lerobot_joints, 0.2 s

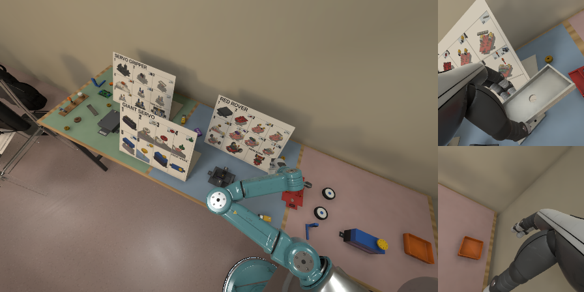R joints 141 48 -79 95 91 -101 47, 516 -252 421, 0 0 -100, 100 0 0, 96, tips 15 -12 123, 21 106 124, 4 106 125. L joints 127 110 -101 142 57 -95 75, 359 477 144, 0 0 -100, -67 -74 0, 51, tips 16 -12 124, 24 -78 125, 6 -78 125. Torso joints 191. Base. Camera -123 452 949, 40 33 -86, 74 -67 9
{"right_j1.pos": 140.6, "right_j2.pos": 48.0, "right_j3.pos": -78.5, "right_j4.pos": 94.5, "right_j5.pos": 91.0, "right_j6.pos": -101.4, "right_j7.pos": 46.6, "right_grip.pos": 100, "right_thumb_x.pos": 15.0, "right_thumb_y.pos": -12.0, "right_thumb_z.pos": 123.1, "right_index_x.pos": 21.2, "right_index_y.pos": 105.6, "right_index_z.pos": 124.2, "right_middle_x.pos": 4.0, "right_middle_y.pos": 106.2, "right_middle_z.pos": 125.3, "left_j1.pos": 127.1, "left_j2.pos": 110.2, "left_j3.pos": -100.6, "left_j4.pos": 142.3, "left_j5.pos": 57.4, "left_j6.pos": -95.2, "left_j7.pos": 74.9, "left_grip.pos": 53, "left_thumb_x.pos": 15.6, "left_thumb_y.pos": -12.4, "left_thumb_z.pos": 124.3, "left_index_x.pos": 23.5, "left_index_y.pos": -78.4, "left_index_z.pos": 125.1, "left_middle_x.pos": 6.1, "left_middle_y.pos": -78.3, "left_middle_z.pos": 124.7, "t1.pos": 191.5, "forward.pos": 0.0, "left.pos": 0.0, "turn_left.pos": 0.0}

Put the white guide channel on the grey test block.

{"right_j1.pos": 140.7, "right_j2.pos": 48.0, "right_j3.pos": -78.5, "right_j4.pos": 94.5, "right_j5.pos": 90.9, "right_j6.pos": -101.4, "right_j7.pos": 46.5, "right_grip.pos": 100, "right_thumb_x.pos": 15.0, "right_thumb_y.pos": -11.9, "right_thumb_z.pos": 123.1, "right_index_x.pos": 21.2, "right_index_y.pos": 105.6, "right_index_z.pos": 124.3, "right_middle_x.pos": 4.0, "right_middle_y.pos": 106.1, "right_middle_z.pos": 125.3, "left_j1.pos": 128.6, "left_j2.pos": 126.0, "left_j3.pos": -96.2, "left_j4.pos": 141.9, "left_j5.pos": 61.9, "left_j6.pos": -88.3, "left_j7.pos": 52.2, "left_grip.pos": 38, "left_thumb_x.pos": 16.5, "left_thumb_y.pos": -29.0, "left_thumb_z.pos": 122.3, "left_index_x.pos": 22.7, "left_index_y.pos": -69.8, "left_index_z.pos": 124.0, "left_middle_x.pos": 6.0, "left_middle_y.pos": -70.7, "left_middle_z.pos": 123.1, "t1.pos": 190.9, "forward.pos": -0.2, "left.pos": 0.2, "turn_left.pos": 0.0}
